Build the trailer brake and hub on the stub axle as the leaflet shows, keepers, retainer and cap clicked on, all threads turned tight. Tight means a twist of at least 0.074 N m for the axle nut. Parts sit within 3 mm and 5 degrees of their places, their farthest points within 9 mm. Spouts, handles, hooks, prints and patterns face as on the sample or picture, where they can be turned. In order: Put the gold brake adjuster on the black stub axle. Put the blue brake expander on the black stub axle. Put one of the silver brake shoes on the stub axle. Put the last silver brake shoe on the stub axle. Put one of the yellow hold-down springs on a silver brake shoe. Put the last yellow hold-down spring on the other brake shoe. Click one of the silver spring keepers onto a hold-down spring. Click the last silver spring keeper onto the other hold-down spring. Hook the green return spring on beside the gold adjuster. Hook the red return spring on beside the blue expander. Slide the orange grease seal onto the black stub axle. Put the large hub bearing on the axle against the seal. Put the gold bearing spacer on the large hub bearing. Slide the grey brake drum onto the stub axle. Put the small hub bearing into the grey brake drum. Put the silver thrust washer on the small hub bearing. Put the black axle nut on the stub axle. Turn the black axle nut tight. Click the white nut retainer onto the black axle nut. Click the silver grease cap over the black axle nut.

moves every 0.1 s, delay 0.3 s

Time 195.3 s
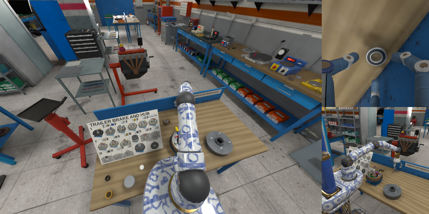C546 R552678427499600506475494597070t500457646i537522646m463521647e533589349 E485546

R502509500
R503517500499500500500
R503514500
R501505500
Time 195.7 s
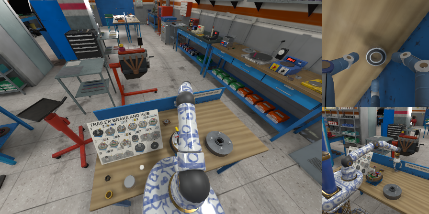C546 R552678427499600506475494597070t500457646i537522646m463521647e533589349 E485546

hold
hold
R499507504
R498514506
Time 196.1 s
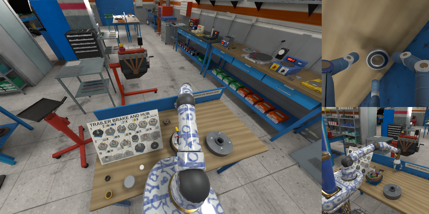C546 R553683427499600505475495597070t500457646i537522646m463521647e534593350 E485546

R498518505
R499516502
R500510500
hold
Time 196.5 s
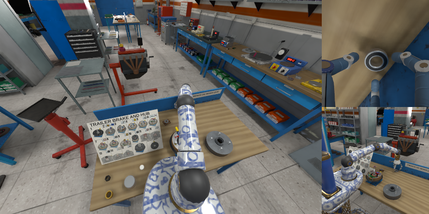C546 R553686428499600505475495597070t500457646i537522646m463521647e534596351 E485546

hold
Rt500502500i498499500m503499500
Rt500504500i496498500m505498500
Rt500504500
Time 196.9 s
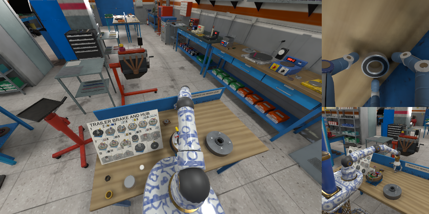C546 R552691429499600505475495597070t500457646i537522646m463521647e535600352 E485546

Rt500504500i496497500m504497500
Rt500504500i496497500m504497500
Rt500504500i496497500m504497500
Rt500504500i496498500m505497500
Rt500504500i496498500m505498500
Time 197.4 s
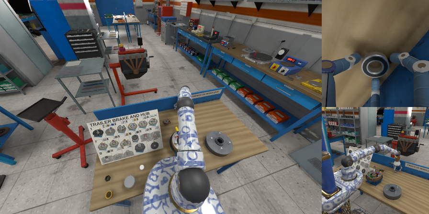C546 R552691429499600505475495597062t500461646i534520647m467520647e535600352 E485546

Rt500504500i496498500m505497500
Rt500504499i494497498m506497498
Rt500514496i482490493m518489492
Rt500523491i471483485m529483484
Rt500526490i468482483m532481482
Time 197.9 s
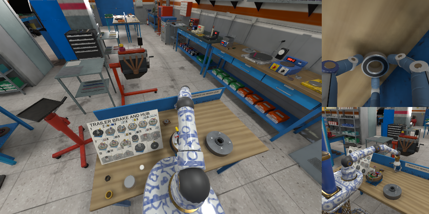C546 R552690429499600505475495597051t500466646i529517647m472516647e535600352 E485546

hold
Rt500525490m531482483
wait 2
R501488495500501500500
R502476489500502500500
R503469475500505500500
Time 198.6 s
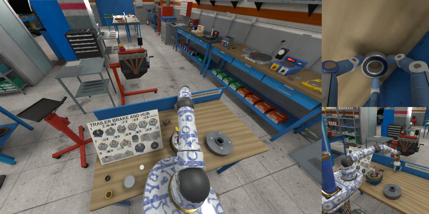C546 R552691429499600505475495597048t500467646i528516646m473516646e535600351 E485546

R505470461500507500500
R506470452499509500500
R506470450499509500500
R506471451499509500500
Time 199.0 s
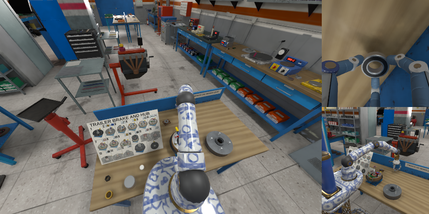C546 R553682421499600505480494598048t500467646i528516646m473516646e533588349 E485546

R506471451499509500500
R506471451498510500500
R506471451498510500500
R506472451498509500500e493467464
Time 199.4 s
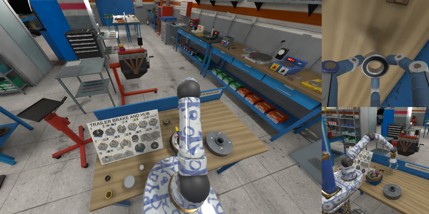C546 R555670401500600506492494600048t500467646i528516646m473516646e530565337 E485546

R506472451499509500500
R506471451499509500500
R506471451499510500500
R506472452498510500500
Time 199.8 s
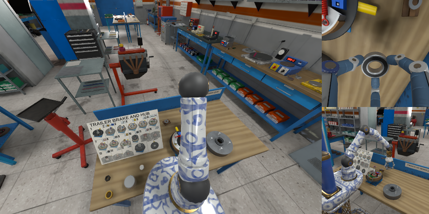C546 R557659381500600505505495600048t500467646i528516646m473516646e528549322 E485546

R505474455498509500500
R504478462499507500500
R504483471499505500500
R503490484499503500500i470482484
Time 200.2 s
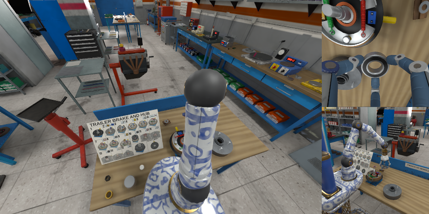C546 R559648360501600505519495598048t500467646i528516646m473516646e528537303 E485546

hold
hold
hold
hold
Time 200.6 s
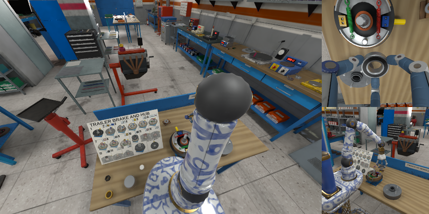C546 R560642350501600504525495597048t500467646i528516646m473516646e530532290 E485546

B498506500
B494515500
B491526500
R498498499500500499500 B489532500
B488535499
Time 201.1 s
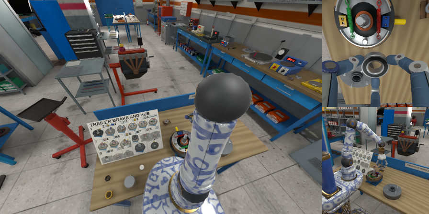C546 R560642350501600504525496597048t500467646i528516646m473516646e530532289 E485546

B488533499
B490527499
B494517500
hold
